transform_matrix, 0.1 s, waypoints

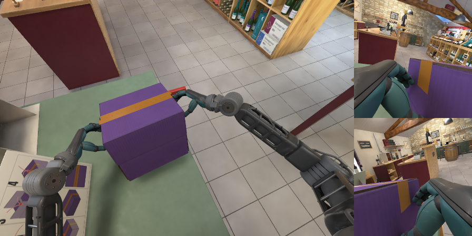R 576 -194 205, 13 76 -63, 99 -3 17, 69, tips 14 5 124, 18 90 125, 4 89 125, -12 89 121. L 576 110 200, 14 -76 -63, -99 -5 -15, 70, tips 12 -4 124, 19 -88 125, 4 -89 125, -13 -89 122. Base. Head -25 58. Camera 222 -29 751, 48 -22 -85, -42 -91 0
right matrix: -0.108 0.985 0.131 0.576 0.644 -0.031 0.765 -0.194 0.758 0.167 -0.631 0.205; gripper: 0.069; thumb: 0.014 0.005 0.124; index: 0.018 0.090 0.125; middle: 0.004 0.089 0.125; ring: -0.012 0.089 0.121
left matrix: -0.084 -0.987 0.136 0.576 -0.647 -0.050 -0.761 0.110 0.758 -0.152 -0.635 0.200; gripper: 0.070; thumb: 0.012 -0.004 0.124; index: 0.019 -0.088 0.125; middle: 0.004 -0.089 0.125; ring: -0.013 -0.089 0.122
base: 0.000 0.000 0.000
head: -0.437 1.014

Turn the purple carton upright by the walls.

right matrix: 0.068 0.997 -0.036 0.574 0.641 -0.016 0.767 -0.188 0.765 -0.075 -0.640 0.210; gripper: 0.067; thumb: 0.016 0.005 0.124; index: 0.024 0.085 0.126; middle: 0.004 0.090 0.125; ring: -0.013 0.089 0.121
left matrix: 0.083 -0.996 -0.033 0.577 -0.640 -0.028 -0.768 0.101 0.764 0.084 -0.640 0.205; gripper: 0.067; thumb: 0.019 -0.006 0.125; index: 0.025 -0.086 0.125; middle: 0.005 -0.088 0.125; ring: -0.013 -0.090 0.122
base: 0.000 0.000 -0.001
head: -0.428 1.013
